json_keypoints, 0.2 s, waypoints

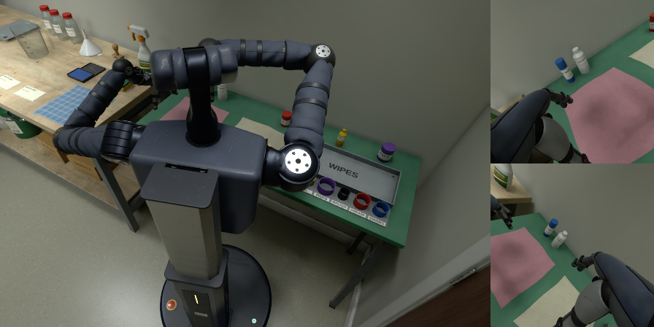R 436 68 259, 0 0 -100, 100 0 0, 96, tips 15 -12 123, 24 105 124, 6 106 125, -10 40 67, -21 39 59. L 531 316 107, -1 -19 -98, -91 41 -7, 96, tips 15 12 123, 24 -105 124, 6 -106 125, -10 -40 66, -22 -39 60. Base. Camera -417 -159 867, 65 8 -75, 16 -99 3
{"right": {"points": [436.5, 67.8, 379.1, 378.5, 67.7, 259.1, 494.5, 67.7, 259.1], "thumb": [15.0, -12.3, 123.0], "index": [23.7, 105.4, 124.3], "middle": [6.1, 106.3, 125.3], "ring": [-10.2, 40.4, 66.7], "little": [-21.1, 38.9, 59.5]}, "left": {"points": [532.5, 339.8, 224.4, 478.6, 340.3, 102.6, 584.1, 292.7, 110.9], "thumb": [15.1, 12.3, 123.0], "index": [23.9, -105.4, 124.4], "middle": [5.9, -106.1, 125.3], "ring": [-10.2, -39.9, 66.4], "little": [-21.7, -38.6, 60.1]}, "base": [0.0, 0.0, 0.000]}

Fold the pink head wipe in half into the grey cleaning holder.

{"right": {"points": [436.3, 67.8, 379.4, 378.3, 67.8, 259.4, 494.3, 67.8, 259.4], "thumb": [14.9, -12.0, 123.1], "index": [23.8, 105.4, 124.3], "middle": [5.4, 106.3, 125.3], "ring": [-10.2, 40.5, 66.2], "little": [-20.8, 38.9, 59.5]}, "left": {"points": [562.0, 319.6, 208.2, 510.2, 332.3, 86.1, 613.4, 279.7, 91.9], "thumb": [15.0, 12.0, 123.1], "index": [22.6, -105.6, 124.3], "middle": [5.5, -106.2, 125.3], "ring": [-10.2, -39.9, 66.2], "little": [-21.3, -38.6, 60.6]}}
